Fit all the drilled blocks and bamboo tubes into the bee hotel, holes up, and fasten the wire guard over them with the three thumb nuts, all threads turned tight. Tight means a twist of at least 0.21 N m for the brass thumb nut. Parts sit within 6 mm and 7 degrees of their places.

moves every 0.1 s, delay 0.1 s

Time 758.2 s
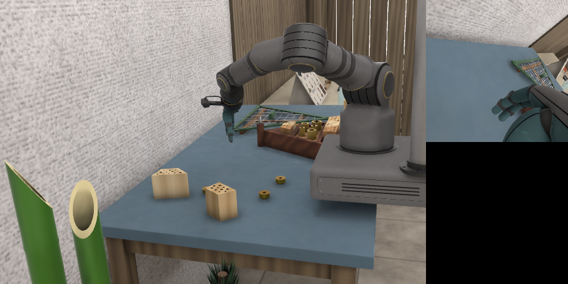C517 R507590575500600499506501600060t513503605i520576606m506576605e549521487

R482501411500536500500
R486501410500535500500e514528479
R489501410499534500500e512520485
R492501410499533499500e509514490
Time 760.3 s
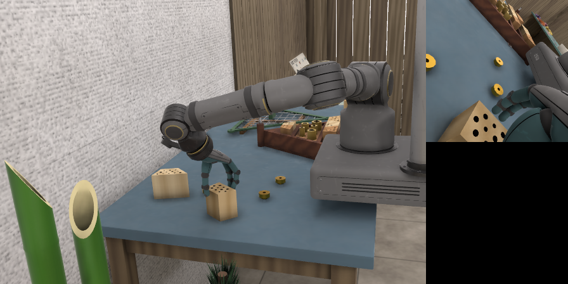C517 R499603504500600500583500556060t513503605i520576606m506576605e554539474

hold
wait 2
Rt500502500i500499500m500497500
Rt500504500i500497500m500495500
hold
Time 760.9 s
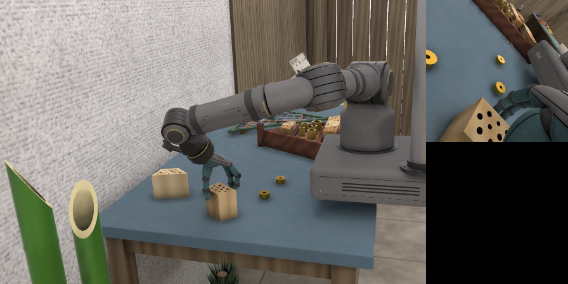C517 R499604504500600499583500556060t513503605i520576606m506575605e554540474

Rt500504500i500497500m500495500
Rt500504500i500496500m500495500
Rt500504500m500495500
Rt500504500i500496500m500495500
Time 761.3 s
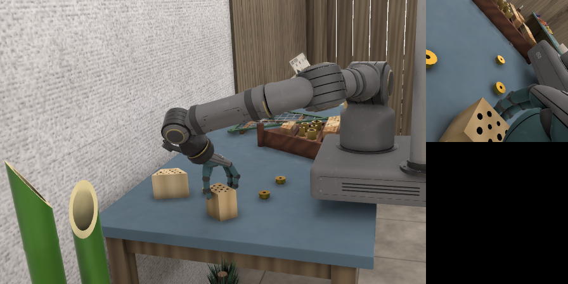C517 R499604504500600499583500556050t513507605i520572606m505569605e554540474

Rt500504500i500496500m500495500
Rt500499500i500496500m500500499
Ri500495500
Ri500495500m500501500
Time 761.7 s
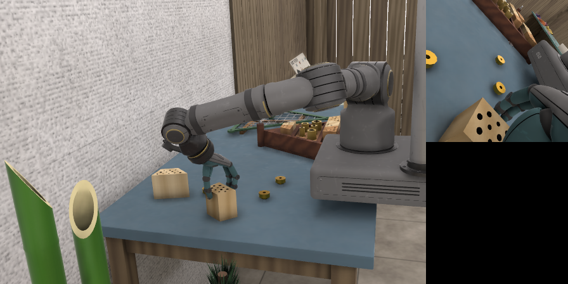C517 R499604504500600499583500556045t513509605i520567606m505566606e554540474

Rt500504500i500498500m500497500
Rt501514499i500496499m500493499
Rt502523496i499492498m500490497
R500498501t502523496i499490498m500490497
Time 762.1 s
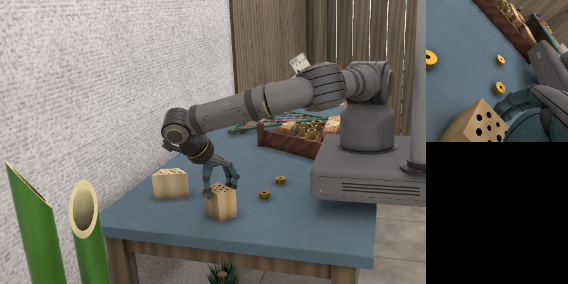C517 R499604504500600499583500556043t513510605i520565606m506565605e554540474

R501488503t501523495i499488498m499488497
R504476508
R514466524500504500500
R525462543500509499500e510478499
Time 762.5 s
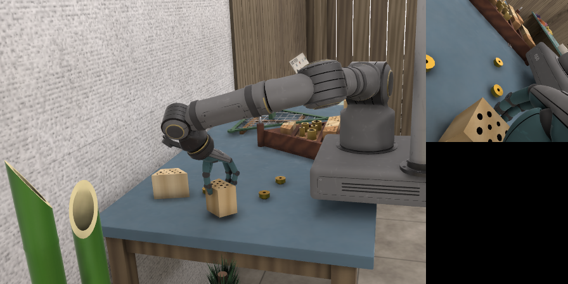C517 R500601505500600500583501556041t513511604i520565605m505565605e555538474

R536467560500513499500e508478501
R543474570500515499500e504482503
R548482575500516499500e500486505
R551487576500516500500e495487509
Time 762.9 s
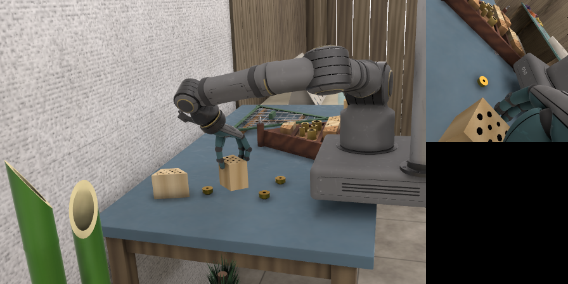C517 R512590524500600499590500544041t513511604i520565605m505565605e557530474

R553490576500516500500e490489512
R554491575501516500500
R556491573501516499500
R558491572501516499500
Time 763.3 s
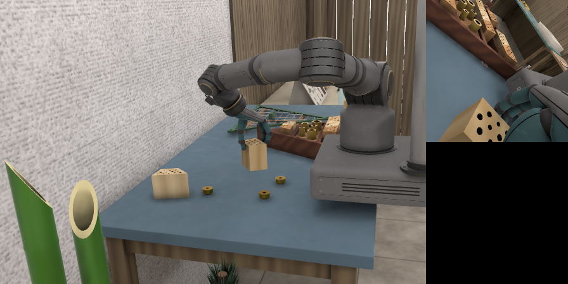C517 R528588547499600499596501528041t513511604i520565605m505565605e553527479

R561491570501516499500
R563491568501516499500
R565491566501516499500
R567491564501516499500e470495550
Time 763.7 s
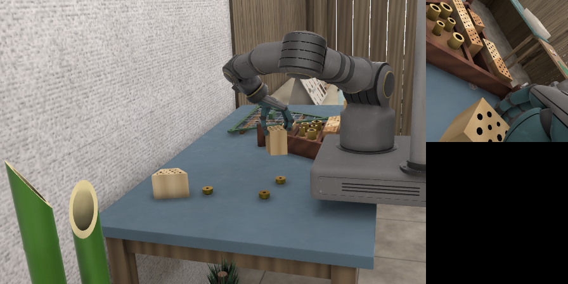C517 R546585568500600499599500511041t513511604i520565605m505565605e545524490

R569491562501516500500e471496557
R571491559501516500500
R573491557500516500500
R574491555500516499500
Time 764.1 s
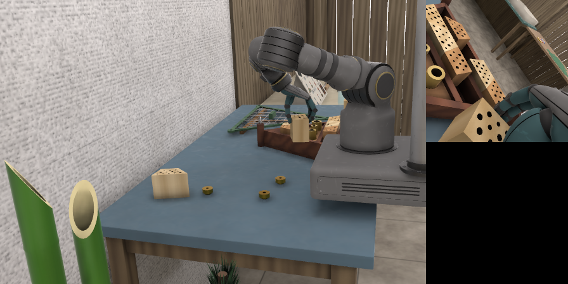C517 R567582586499600499600500494041t513511604i520565605m505565605e537522508

R576491554501515499500
R576491553501515499500
R577492551501515499500
R575494548501515499500
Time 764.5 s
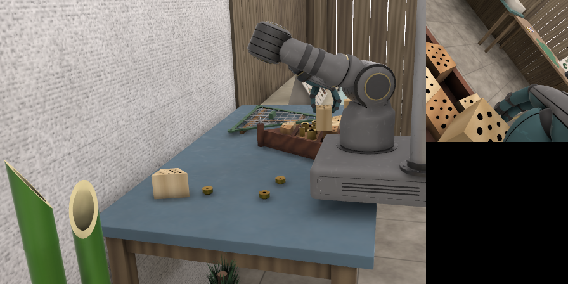C517 R587580600500600499598500480041t513511604i520565605m505565605e535520526

R564501540501512499500
R549506530501509500500
R530507518
hold
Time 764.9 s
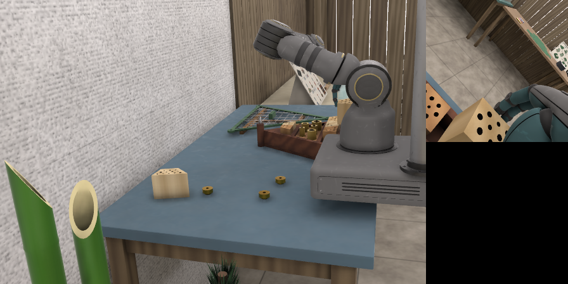C517 R606581611500600499595500467041t513511604i520565605m505565605e540520549

hold
hold
R500500501
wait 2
R501501500500500499500
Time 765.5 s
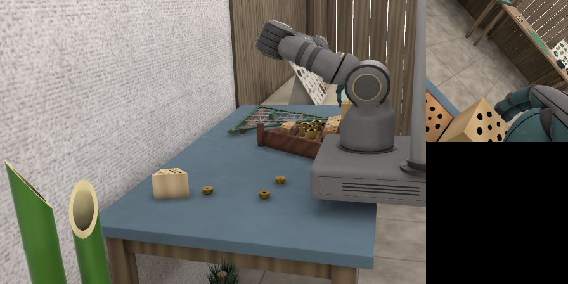C517 R608581613500600500594500466041t513511604i520565605m505565605e542521553

R502503499
R502505498
R501506499
R500506499
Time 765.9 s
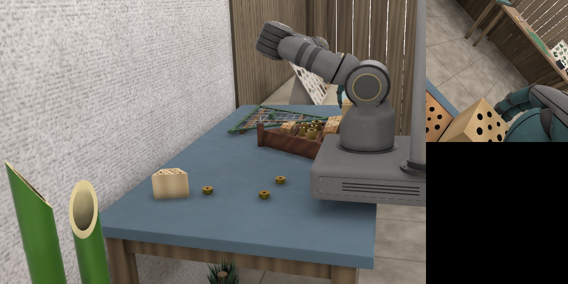C517 R609583613501600500594499466041t513511604i520565605m505565605e542521554

R500507500
R500507500
R500507500
R500507500
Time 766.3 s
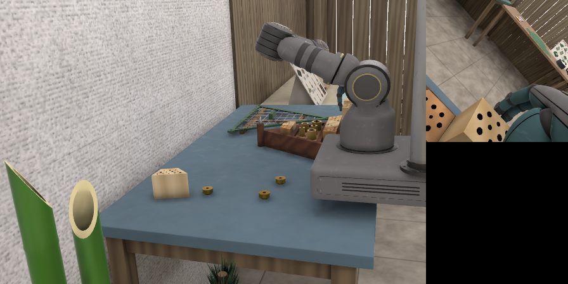C517 R609585613501600500594499466041t513511604i520565605m505565605e542522554

R500507500
R500507500
R500507500
R499507500
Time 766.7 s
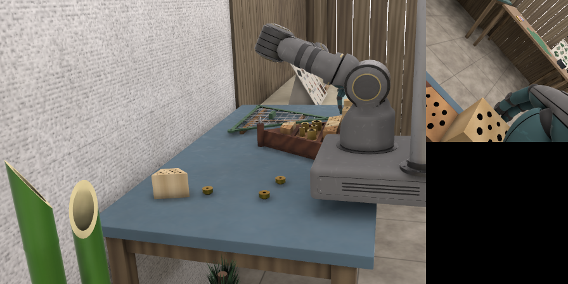C517 R609587613501600500594499466041t513511604i520565605m505565605e542523554

R499507500
R499507500
R500507500
R500507500
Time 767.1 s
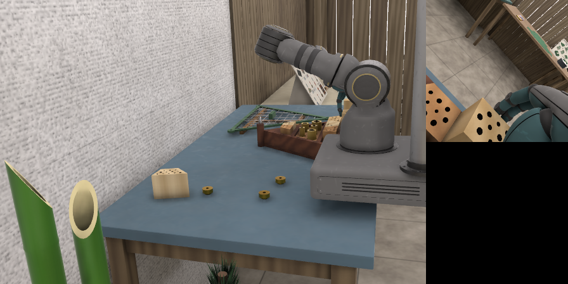C517 R609590613501600500594499466041t513511604i520565605m505565605e541524555

R500507500
R500507500
R500507500
R500507500
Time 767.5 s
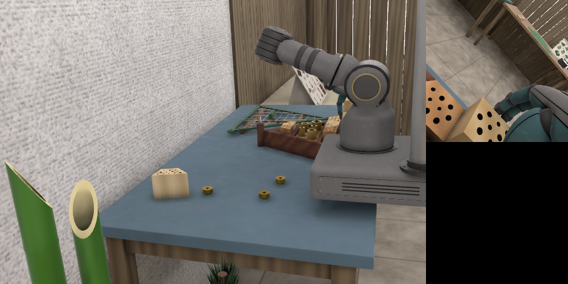C517 R609592612501600500594499466041t513511604i520565605m505565605e541525555

R500507500
R500507500
R500507500
R499507500
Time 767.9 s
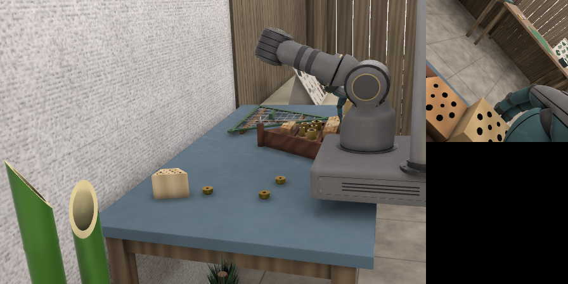C517 R609595612501600500594499466041t513511604i520565605m505565605e541526556

R499507500
R500507500
R500507500
R500507500
